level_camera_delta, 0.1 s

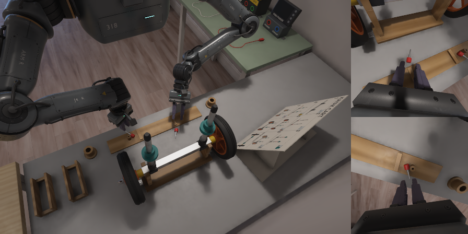R -193 802 458, 0 100 -1, -56 0 -83, 17. L 46 816 521, -7 77 -64, -99 0 11, 27. Base. Camera 885, 4 84 54, 100 -4 0

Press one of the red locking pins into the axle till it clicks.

R500500500500500500500 L499504497 B500500500
